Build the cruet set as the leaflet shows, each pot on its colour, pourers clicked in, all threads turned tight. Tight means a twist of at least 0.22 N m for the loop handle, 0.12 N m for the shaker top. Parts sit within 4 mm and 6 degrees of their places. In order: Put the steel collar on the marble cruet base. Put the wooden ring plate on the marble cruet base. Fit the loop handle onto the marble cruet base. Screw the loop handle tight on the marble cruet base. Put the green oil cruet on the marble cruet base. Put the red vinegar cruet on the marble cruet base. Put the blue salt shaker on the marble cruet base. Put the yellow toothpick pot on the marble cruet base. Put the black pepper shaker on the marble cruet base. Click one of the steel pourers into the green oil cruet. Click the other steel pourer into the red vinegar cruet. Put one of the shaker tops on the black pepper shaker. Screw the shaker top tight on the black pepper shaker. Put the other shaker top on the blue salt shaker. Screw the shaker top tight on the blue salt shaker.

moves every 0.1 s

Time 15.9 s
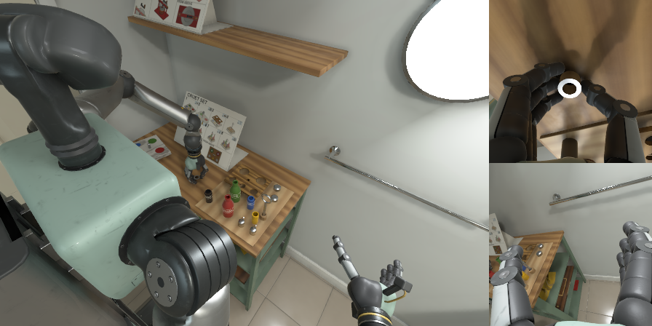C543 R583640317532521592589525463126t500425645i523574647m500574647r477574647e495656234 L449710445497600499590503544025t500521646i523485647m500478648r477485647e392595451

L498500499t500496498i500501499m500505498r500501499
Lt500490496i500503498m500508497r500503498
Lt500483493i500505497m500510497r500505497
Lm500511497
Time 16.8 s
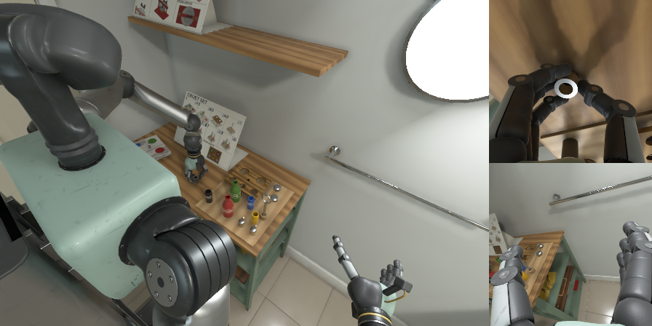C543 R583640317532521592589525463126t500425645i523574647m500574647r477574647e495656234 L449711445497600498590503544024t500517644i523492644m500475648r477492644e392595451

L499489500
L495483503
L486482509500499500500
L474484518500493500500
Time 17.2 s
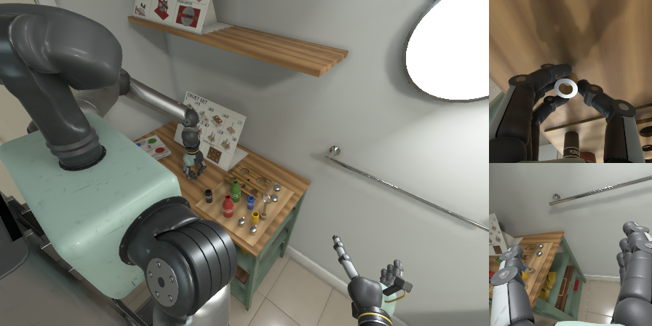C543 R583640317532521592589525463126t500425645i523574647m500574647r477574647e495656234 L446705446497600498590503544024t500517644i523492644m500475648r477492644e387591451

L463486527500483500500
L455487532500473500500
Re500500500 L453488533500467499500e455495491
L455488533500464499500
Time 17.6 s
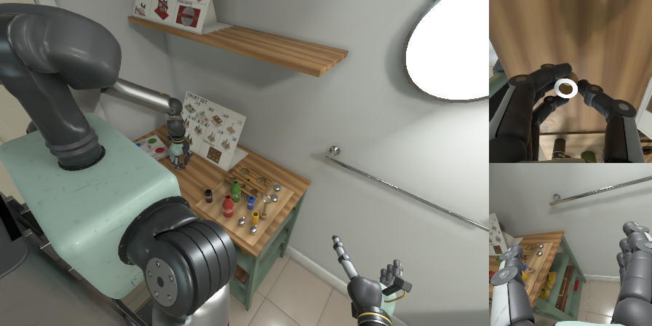C543 R582640317532521592589525463126t500425645i523574647m500574647r477574647e495656234 L428699459498600498568503574024t500517644i523492644m500475648r477492644e368589447

L456489532500463500500
L457490530500462500500t500490497m500518494
L460490529500462500500
L459490529500462500500
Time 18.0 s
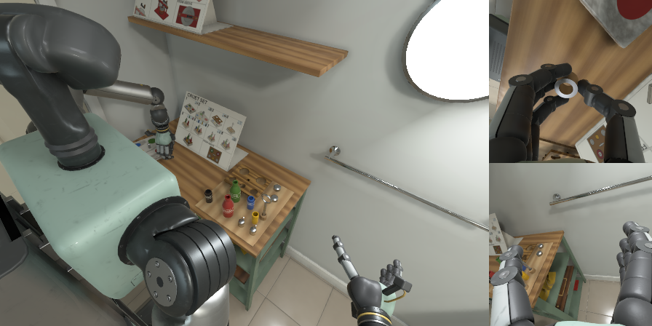C543 R582640317532521592589525463126t500425645i523574647m500574647r477574647e495656234 L409695472500600497517503598024t500517644i523492644m500476648r477492644e353589441

L458489530500461500500
L457489530500462500500
L455489532500464500500
L455490532500467500500
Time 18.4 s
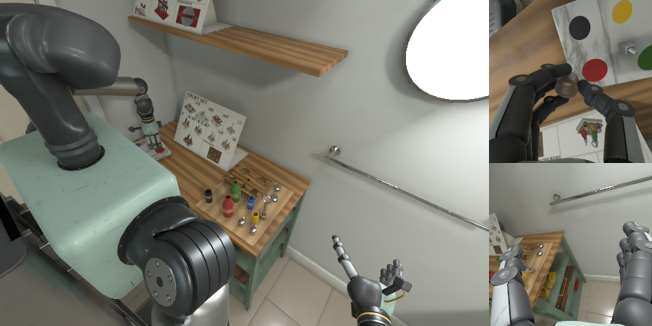C543 R582640317532521592589525463126t500425645i523574647m500574647r477574647e495656234 L389691485502600497461503592024t500517644i523492644m500476648r477492644e344590436

L458493530500473500500
L465496525500481501500
L476500517500491501500e504497503
L487501509
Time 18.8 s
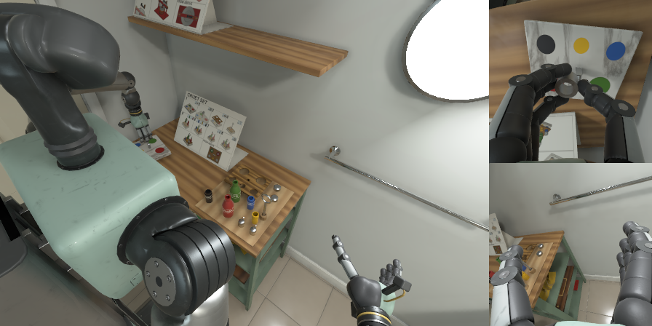C543 R582640317532521592589525463126t500425645i523574647m500574647r477574647e495656234 L374690495503600497436504576024t500517644i523492644m500476648r477492644e344590436

L495499503
hold
L500498499
hold
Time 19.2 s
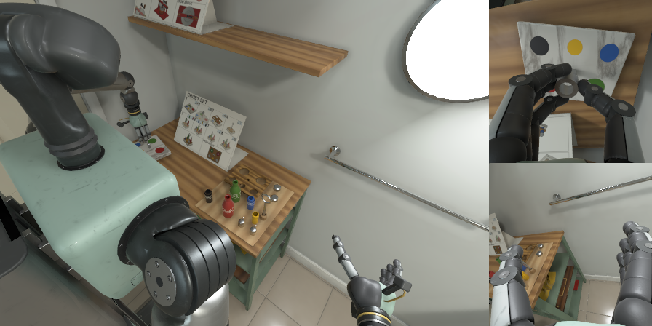C543 R582640317532521592589525463126t500425645i523574647m500574647r477574647e495656234 L372690496502600498436503576024t500517644i523492644m500476648r477492644e344589436

L501500501
L503503505499500500500
L505505507
L505505508
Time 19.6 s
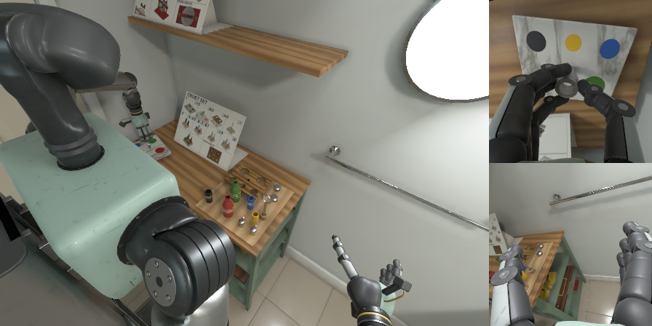C543 R582640317532521592589525463126t500425645i523574647m500574647r477574647e495656234 L374692499502600496436504576024t500517644i523492644m500476648r477492644e347590438

L504506506
L501510502500500500500
L499509499
L499504498
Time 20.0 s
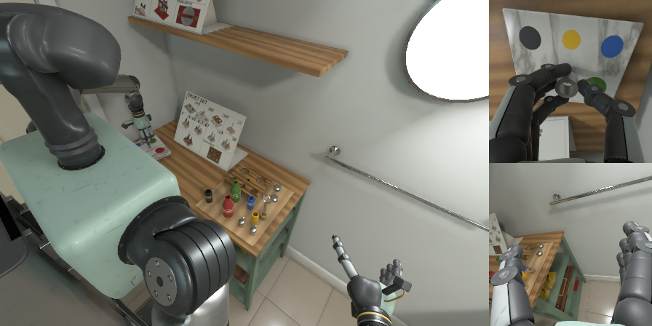C543 R582640317532521592589525463126t500425645i523574647m500574647r477574647e495656234 L374696500502600496436505576024t500517644i523492644m500476648r477492644e351591440

hold
Li500501500m500519494r500501500
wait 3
L501498498
hold
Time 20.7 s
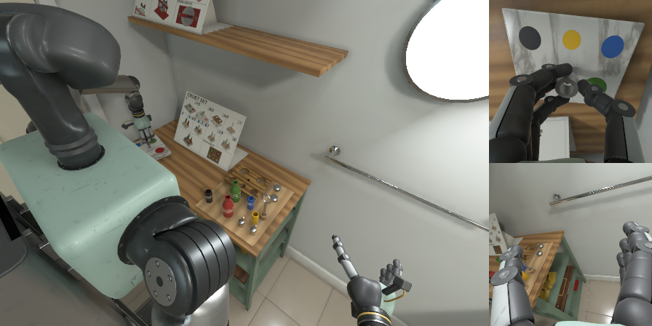C543 R582640317532521592589525463126t500425645i523574647m500574647r477574647e495656234 L374696500502600496436504576024t500517644i523493644m500476648r477493644e351591440

hold
hold
L500499499499500500500
L499501499498500500500
L499503499498500500500
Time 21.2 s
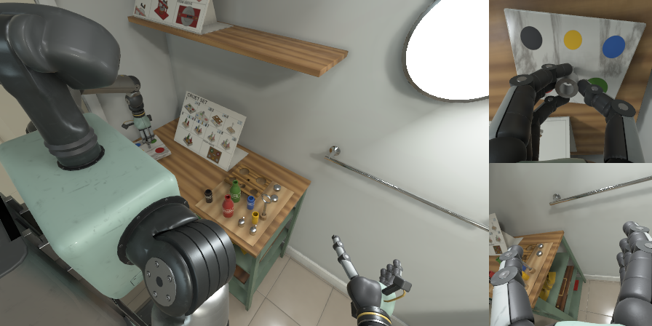C543 R582640317532521592589525463126t500425645i523574647m500574647r477574647e495656234 L374696500502600495436506576024t500517644i523493644m500476648r477493644e352591441

L499504499
L499505499
L499505499
L500504499
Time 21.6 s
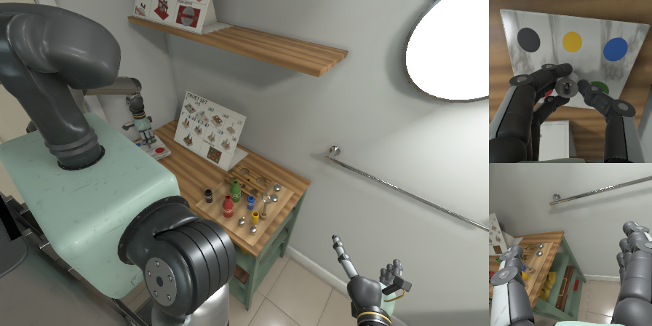C543 R582640317532521592589525463126t500425645i523574647m500574647r477574647e495656234 L374699500502600494436506576024t500517644i523493644m500476648r477493644e353592441

L500504499
L500504499
L500504499
L500504499
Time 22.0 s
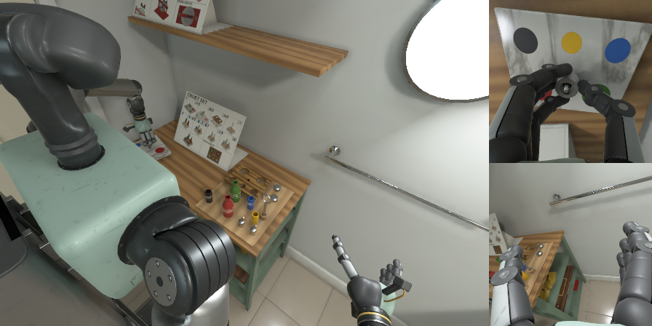C543 R582640317532521592589525463126t500425645i523574647m500574647r477574647e495656234 L374701500502600494436506576024t500517644i523493644m500476648r477493644e354593442

L500504498
L500504498
L500505499
L500504499
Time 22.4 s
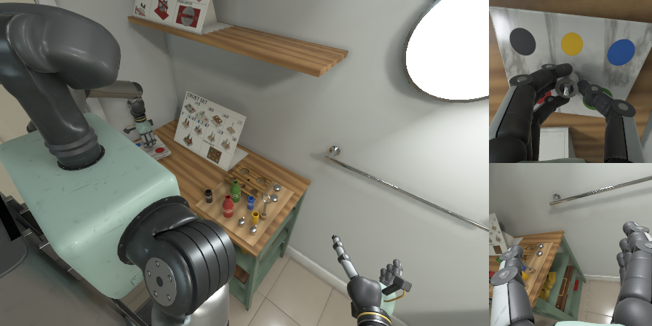C543 R582640317532521592589525463126t500425645i523574647m500574647r477574647e495656234 L374703500502600494435506576024t500517644i523493644m500476648r477493644e355594442

L500504499
L500503499t500495498m500510497
Lt500499500m500501500
Lt500501500i500499500m500499500r500499500
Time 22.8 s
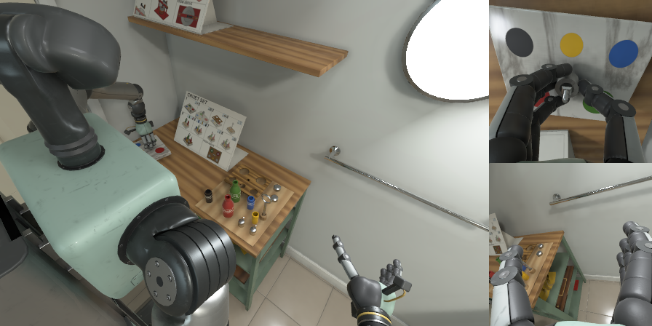C543 R582640317532521592589525463126t500425645i523574647m500574647r477574647e495656234 L374705500502600494435506576025t500518645i523493644m500476648r477493644e355595442

hold
Lt500501500i500498500m500499500r500498500
Lt500501500i500498500m500499500r500498500
Lt500505500i500494501m500495500r500494501
Lt500510500i500485502m500493499r500485502
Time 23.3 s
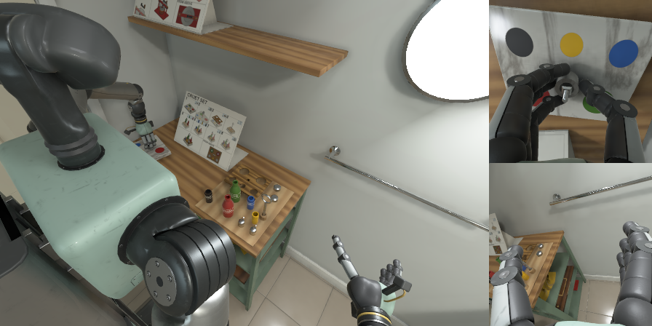C543 R582640317532521592589525463126t500425645i523574647m500574647r477574647e495656234 L374705500502600494436506576032t500521645i523489645m500472648r477489645e355595442

Lt500512500i500482502m500492499r500482502
Lt500510500i500483502m500494499r500483502
Li500489501r500489501
Lm500500499
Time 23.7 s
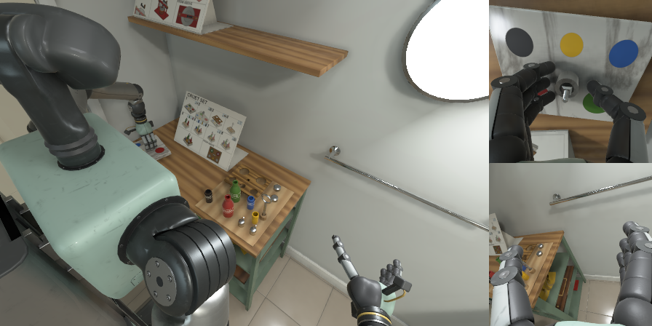C543 R582640317532521592589525463126t500425645i523574647m500574647r477574647e495656234 L374705500502600494436506576049t500532645i523471647m500465647r477471647e355595442

Li500497500m500502500r500497500
Lm500503500
Lm500503500
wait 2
L499491499
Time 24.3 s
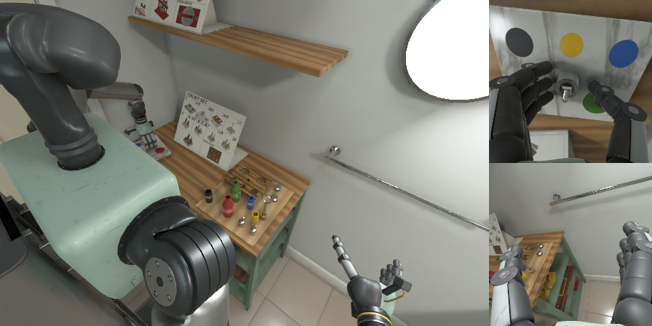C543 R582640317532521592589525463126t500425645i523574647m500574647r477574647e495656234 L374705500502600494436506576047t500533645i523469647m500468647r477469647e355595442

L500483499
L501475498
L505471497t500502500i500498500m500499500r500498500
L516473495t500505500i500495500m500495500r500495500
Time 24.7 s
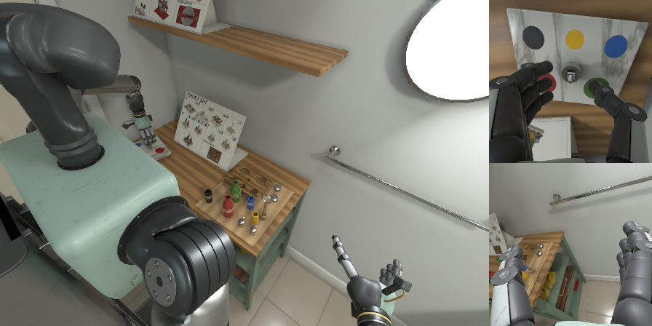C543 R582640317532521592589525463126t500425645i523574647m500574647r477574647e495656234 L376694499503600494435506576047t500533645i523469647m500468647r477469647e352592441

L529477490500499500500t500509500i500491500m500492500r500491500
L543485483t500511500i500489500m500489500r500489500e505492504
L552492477500498500500t500512500i500488500m500488500r500488500e511494504
L557497474500498500500t500513500i500488500m500488500r500488500e516497507
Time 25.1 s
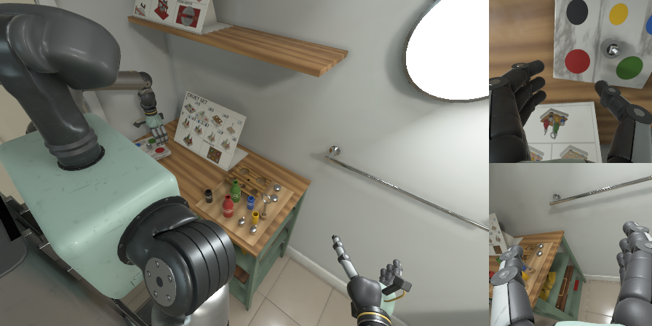C543 R582640317532521592589525463126t500425645i523574647m500574647r477574647e495656234 L396689493503600494434506575070t500544645i523457647m500456647r477457647e354588442

L556500473501498500500t500513500i500488500m500488500r500488500
L556501472501497500500t500513500i500488500m500488500r500488500
L555501472501497500500t500513500i500488500m500488500r500488500
L555501473501497500500t500513500i500488500m500488500r500488500
